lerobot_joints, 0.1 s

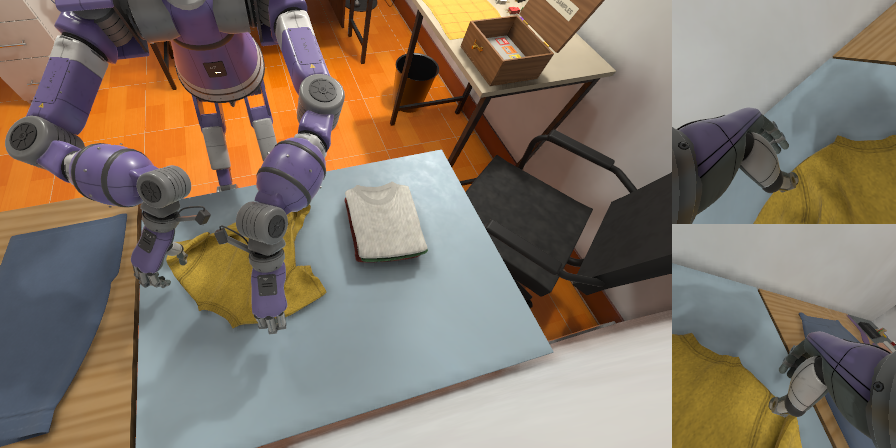R joints 96 32 -74 96 34 -104 100, 582 -163 69, 0 0 -100, 69 -72 0, 40, tips 15 19 125, 21 74 125, 4 75 125, -13 74 121. L joints 107 12 -84 51 56 -55 39, 718 35 68, 0 -1 -100, -99 15 0, 39, tips 15 -21 124, 21 -74 125, 4 -75 125, -13 -74 122. Torso joints 392. Base. Camera 908 109 758, -46 15 -88, 25 97 4
{"right_j1.pos": 95.6, "right_j2.pos": 32.1, "right_j3.pos": -73.8, "right_j4.pos": 95.9, "right_j5.pos": 34.2, "right_j6.pos": -103.7, "right_j7.pos": 100.2, "right_grip.pos": 41, "right_thumb_x.pos": 15.3, "right_thumb_y.pos": 19.5, "right_thumb_z.pos": 124.6, "right_index_x.pos": 21.0, "right_index_y.pos": 73.8, "right_index_z.pos": 125.5, "right_middle_x.pos": 4.1, "right_middle_y.pos": 74.8, "right_middle_z.pos": 125.1, "right_ring_x.pos": -12.8, "right_ring_y.pos": 74.5, "right_ring_z.pos": 121.5, "left_j1.pos": 107.2, "left_j2.pos": 11.6, "left_j3.pos": -83.7, "left_j4.pos": 51.4, "left_j5.pos": 56.3, "left_j6.pos": -54.8, "left_j7.pos": 39.0, "left_grip.pos": 40, "left_thumb_x.pos": 15.2, "left_thumb_y.pos": -20.9, "left_thumb_z.pos": 124.1, "left_index_x.pos": 20.8, "left_index_y.pos": -74.0, "left_index_z.pos": 125.1, "left_middle_x.pos": 4.1, "left_middle_y.pos": -75.3, "left_middle_z.pos": 125.3, "left_ring_x.pos": -12.6, "left_ring_y.pos": -74.5, "left_ring_z.pos": 121.9, "t1.pos": 391.6, "forward.pos": 0.0, "left.pos": 0.0, "turn_left.pos": 0.0}

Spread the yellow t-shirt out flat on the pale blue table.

{"right_j1.pos": 94.5, "right_j2.pos": 31.3, "right_j3.pos": -76.0, "right_j4.pos": 93.7, "right_j5.pos": 33.2, "right_j6.pos": -101.2, "right_j7.pos": 102.4, "right_grip.pos": 36, "right_thumb_x.pos": 15.2, "right_thumb_y.pos": 22.0, "right_thumb_z.pos": 124.1, "right_index_x.pos": 21.0, "right_index_y.pos": 71.6, "right_index_z.pos": 125.0, "right_middle_x.pos": 4.1, "right_middle_y.pos": 75.0, "right_middle_z.pos": 125.0, "right_ring_x.pos": -12.8, "right_ring_y.pos": 73.1, "right_ring_z.pos": 121.5, "left_j1.pos": 105.0, "left_j2.pos": 9.9, "left_j3.pos": -84.0, "left_j4.pos": 48.0, "left_j5.pos": 55.0, "left_j6.pos": -52.4, "left_j7.pos": 39.7, "left_grip.pos": 38, "left_thumb_x.pos": 15.1, "left_thumb_y.pos": -21.8, "left_thumb_z.pos": 123.9, "left_index_x.pos": 20.8, "left_index_y.pos": -73.5, "left_index_z.pos": 125.1, "left_middle_x.pos": 4.1, "left_middle_y.pos": -74.2, "left_middle_z.pos": 125.3, "left_ring_x.pos": -12.6, "left_ring_y.pos": -73.1, "left_ring_z.pos": 121.9, "t1.pos": 390.8, "forward.pos": -0.1, "left.pos": 0.1, "turn_left.pos": 0.0}
